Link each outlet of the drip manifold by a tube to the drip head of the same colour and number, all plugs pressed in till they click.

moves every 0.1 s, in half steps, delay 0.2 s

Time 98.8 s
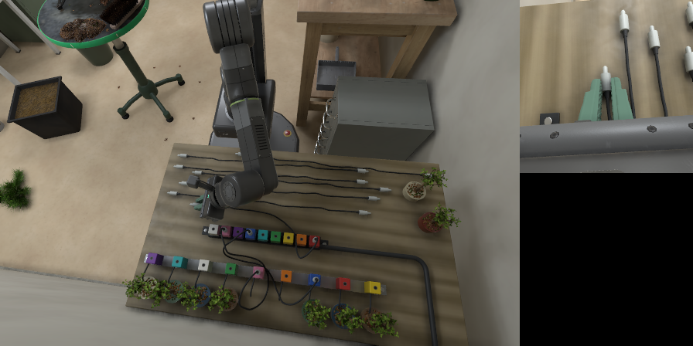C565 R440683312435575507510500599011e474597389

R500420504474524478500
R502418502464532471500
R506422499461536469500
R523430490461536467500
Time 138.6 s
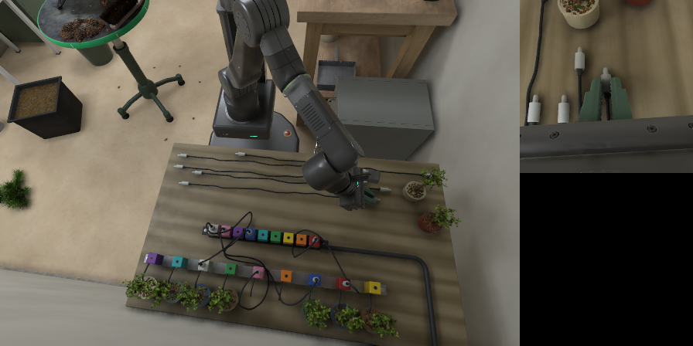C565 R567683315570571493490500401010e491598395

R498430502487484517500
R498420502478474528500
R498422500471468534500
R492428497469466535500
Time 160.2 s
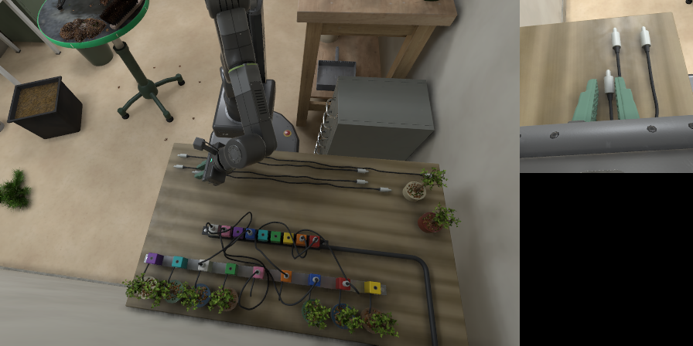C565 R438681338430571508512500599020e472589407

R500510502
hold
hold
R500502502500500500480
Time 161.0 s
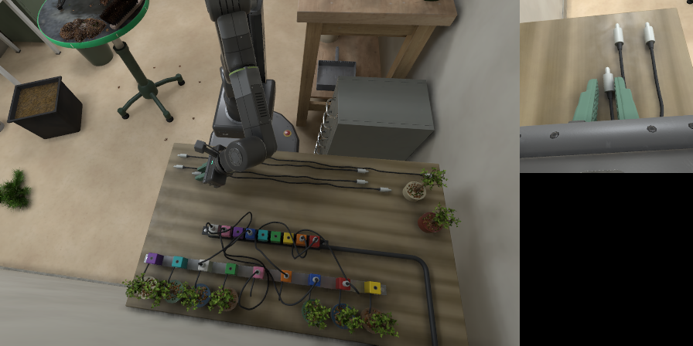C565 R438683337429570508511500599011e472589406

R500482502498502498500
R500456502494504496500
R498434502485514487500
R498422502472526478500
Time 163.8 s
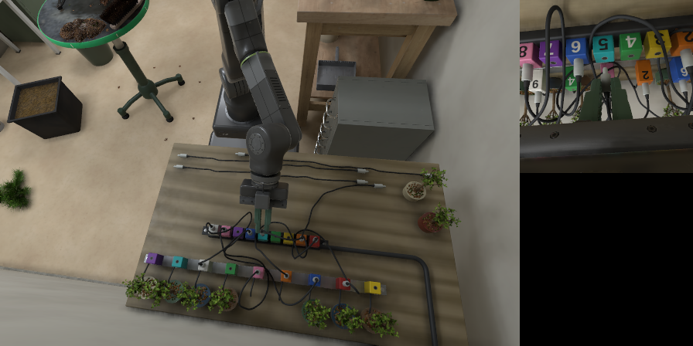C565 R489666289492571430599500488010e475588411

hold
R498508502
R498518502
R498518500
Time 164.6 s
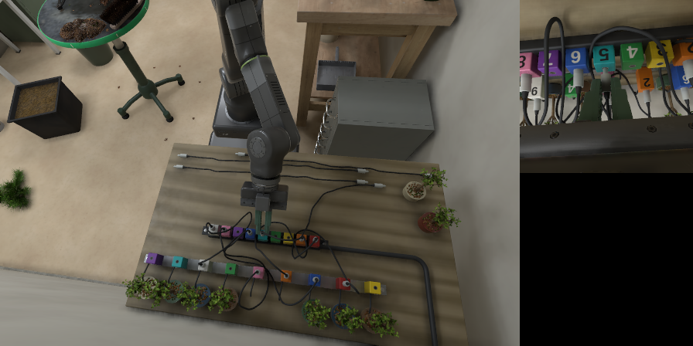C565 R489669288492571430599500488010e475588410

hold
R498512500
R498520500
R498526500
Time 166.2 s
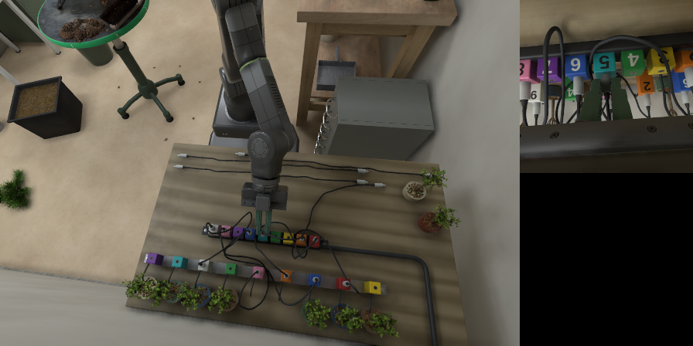C565 R489672289492569428599500489010e475589409

hold
hold
R498494500498500500510
R498496500
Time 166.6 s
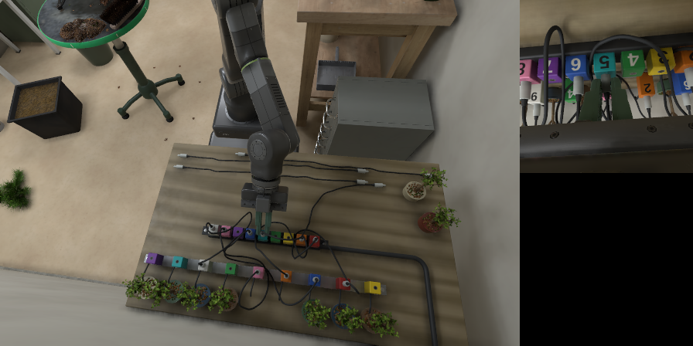C565 R489672288492572431599500488010e475589409

R498500500
R498502500
R498500502
R499492506
R502476520
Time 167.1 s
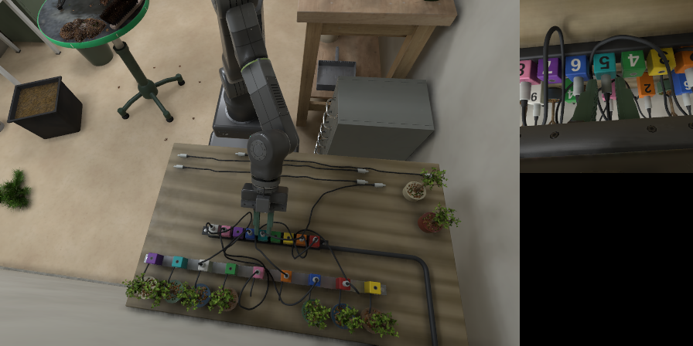C565 R489672288492571430599500488020e476589408

R505460537
R509442559502502498500
R518432574505506492500
R534438575516518481500
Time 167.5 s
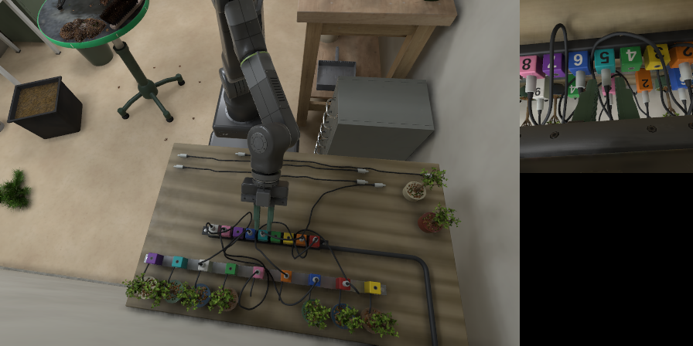C565 R490668292491571430599500488020e474587413

R551454567527528468500
R562474549531532463500
R563490535533534461500
R562500527535534461500
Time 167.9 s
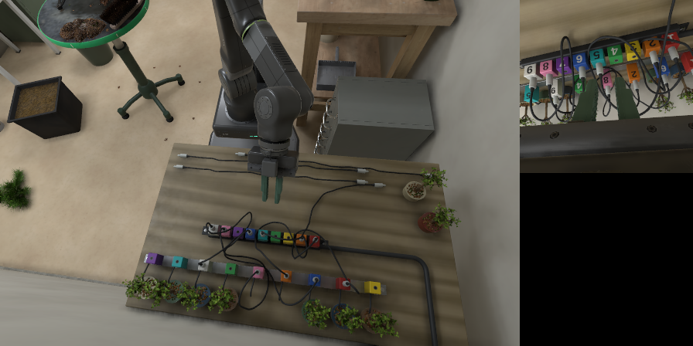C565 R497655307494579439596489476020e471584426

R560502523533534461500
R560502523533536461500
R560502523533536461500
R558502523533534461500
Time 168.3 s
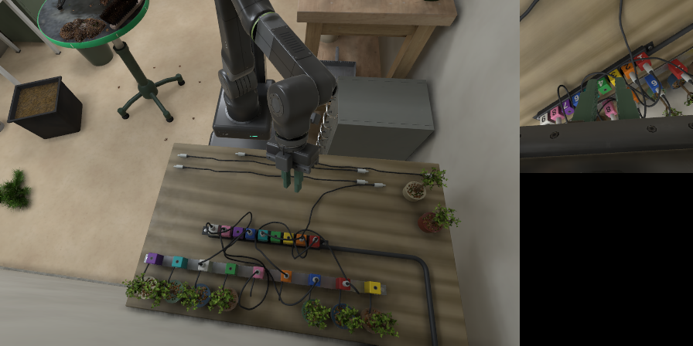C565 R510654314506591460580472448020e474585422

R556502523533534461500
R556502523531534461500
R558502521531534463500
R558500523531534461500
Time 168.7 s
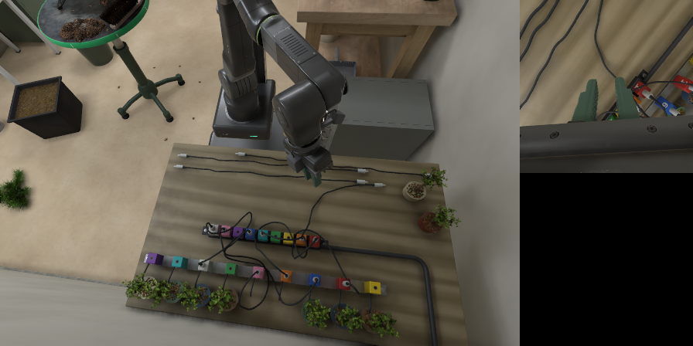C565 R523654319525594479554468422020e477587417

R558500523531534461500
R556502523533534461500
R558504523531532461500
R558510521529530464500
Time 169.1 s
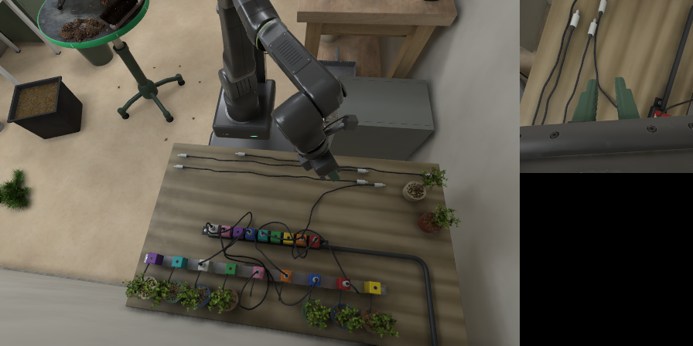C565 R537655323548587491522478405020e477587415

R557518519525526470500
R543526510516516481500
R526528504507508493500
R512518501500502498500
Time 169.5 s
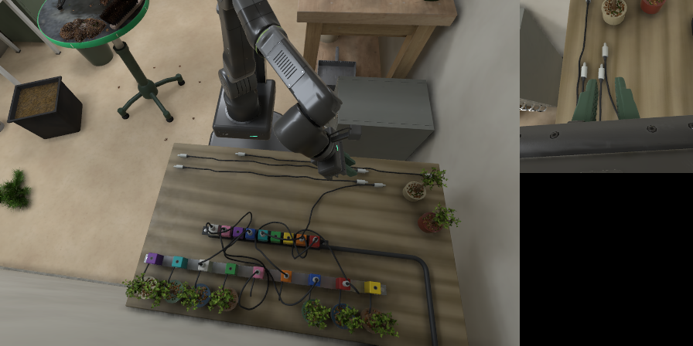C565 R550657327568573495497497400020e478588414

hold
hold
hold
hold
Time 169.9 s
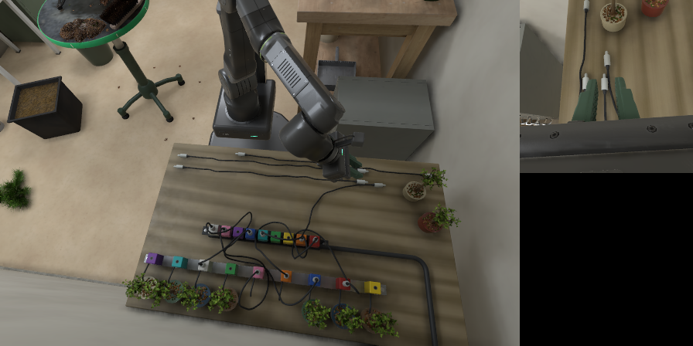C565 R553662327570571495493500400020e479588413

hold
R498496502
hold
R498498502
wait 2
R518516500
R542534498
R565554495
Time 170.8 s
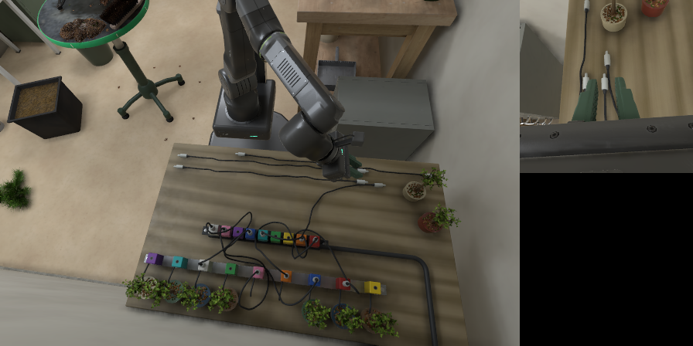C565 R553661327570571495493500400020e479588413

R573564496500500498500
R562568497
R540560497
R520544500
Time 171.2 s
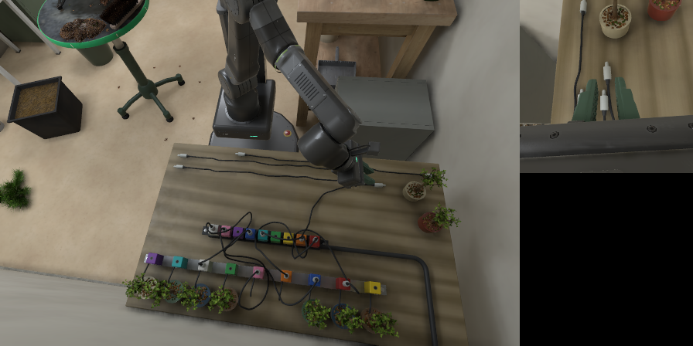C565 R566672326571571495493500400020e487592406

R506528503
R500514502
hold
hold
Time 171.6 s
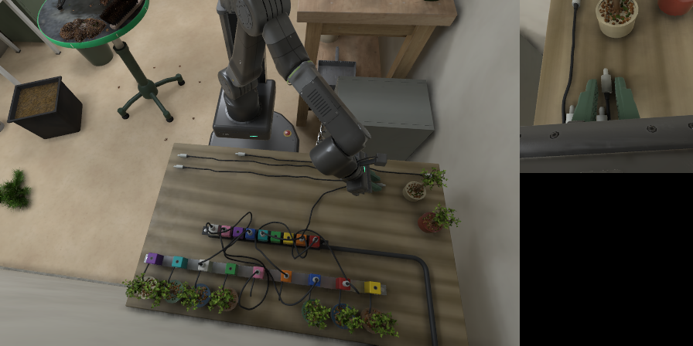C565 R572683326571570495493500400020e492595401

R498500500500500500480
hold
hold
hold
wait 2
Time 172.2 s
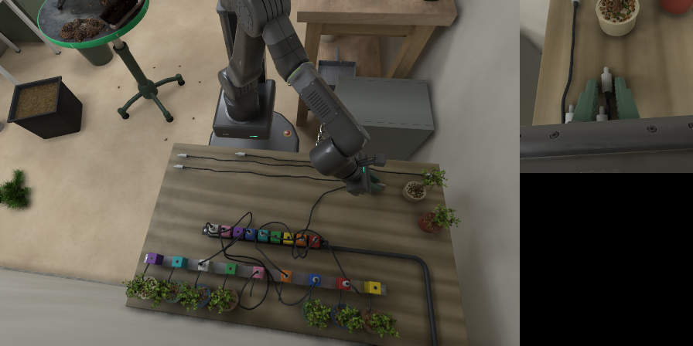C565 R572683326571570495493500400012e492595401

R498488502500498502500
R498462502498498504500
R498436502491490511500
R498422504478478524500
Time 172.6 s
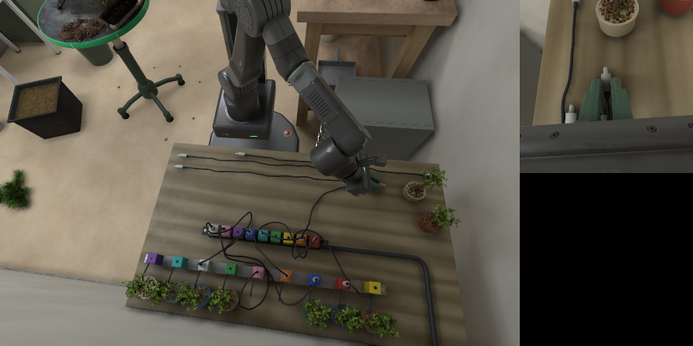C565 R572683326571571496494500400011e492595401

R498418502471470534500
R492420499469466537500
R473430492467466539500
R447440481467466537500
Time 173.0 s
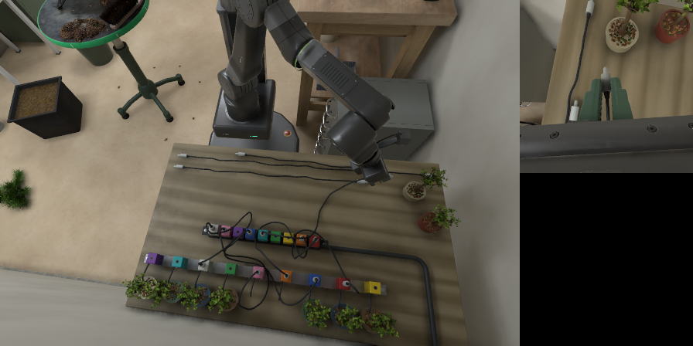C565 R572667326559581495509487401011e492593406

R422452471471468534500
R401470463476474528500
R387484458480480524500
R383490458482480523500
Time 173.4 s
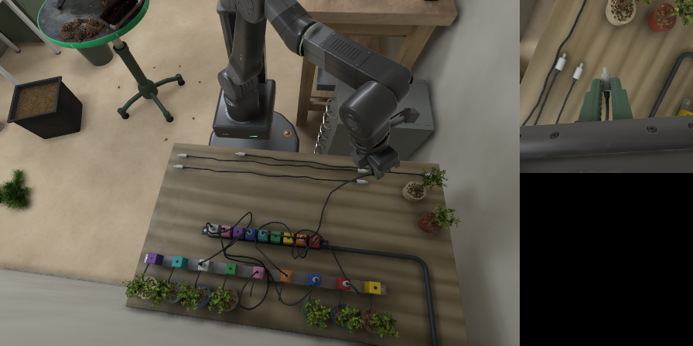C565 R559654321535593485542470414011e491592409

R385490458482480523500
R385490458480482522500
R385490458480482522500
R385488458482480523500
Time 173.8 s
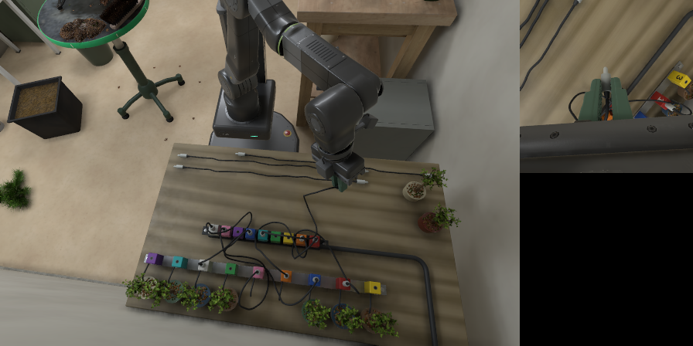C565 R534651312522595476560468427011e484590410

R385490458482480523500
R385488458480482522500
R385488458480482522500
R387488458480482522500
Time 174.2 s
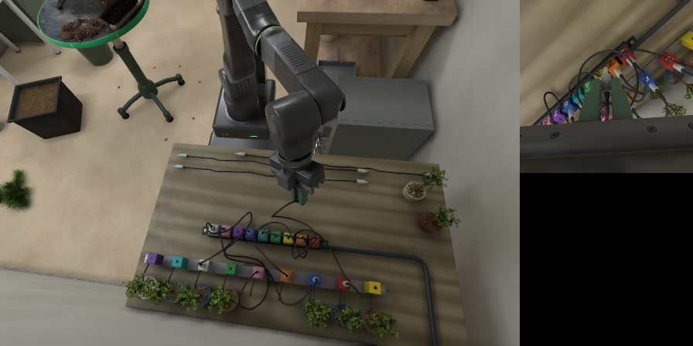C565 R509649302511593466575470441011e478588411

R387490458482482521500
R385488458482480523500
R385488458480480522500
R387488458480482522500
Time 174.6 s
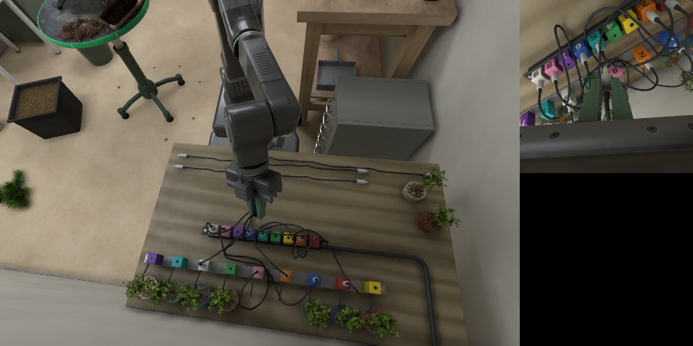C565 R484647293502589454587476457011e472588412

R387488458480482522500
R387490458480480520500
R385490458480480520500
R387490458480482522500
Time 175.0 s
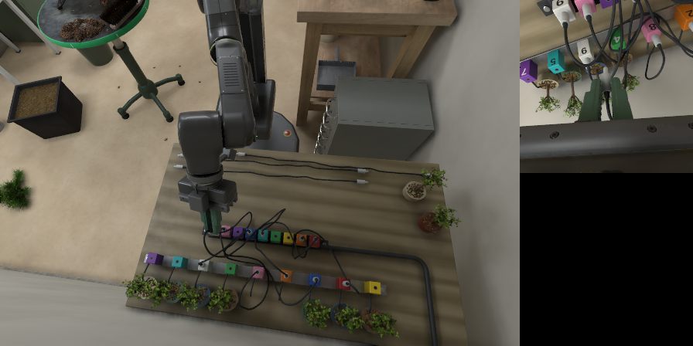C565 R460645284495581442595486473011e467588410

R405510460484486519500
R433544464489490513500
R462568473493494507500
R485576483
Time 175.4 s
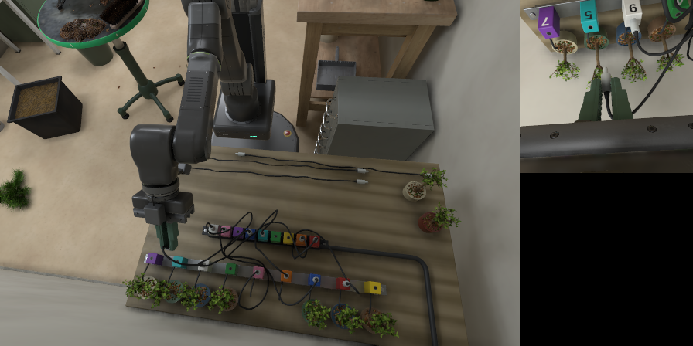C565 R437646275493573432599497487011e462589405

R497566492
R500548498
R502528502
hold
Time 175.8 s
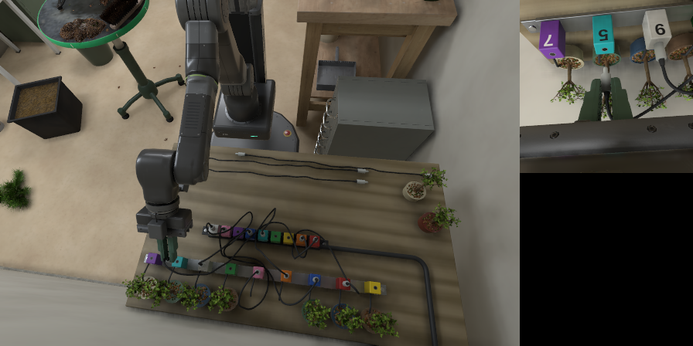C565 R434661271492571430599499488011e460592398

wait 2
R500498502
hold
R502498502
hold
